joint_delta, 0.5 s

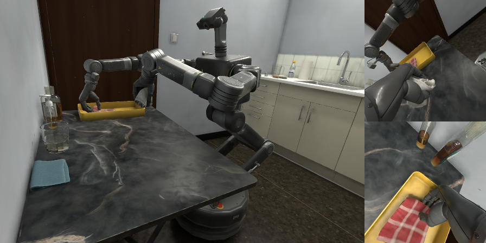R joints 104 18 -104 34 99 -75 15, 690 -227 784, -45 0 -89, 89 1 -45, 21, tips 15 29 124, 21 65 125, 4 65 125, -12 63 122, -28 66 110. L joints 94 33 -70 96 102 -74 -29, 500 39 878, 0 0 -100, -1 100 0, 11, tips 15 -32 124, 21 -58 126, 4 -57 126, -12 -52 122, -28 -53 109. Torso joints 156. Base. Camera 805 872 1103, -49 -81 -33, -87 49 8

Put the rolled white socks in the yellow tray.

R500496501492500499496501t500500500i500501500m500501500r500503500l501503500 L500500500500500500500497t500498500i500501500m500500499r500500500l500499500 B500500500
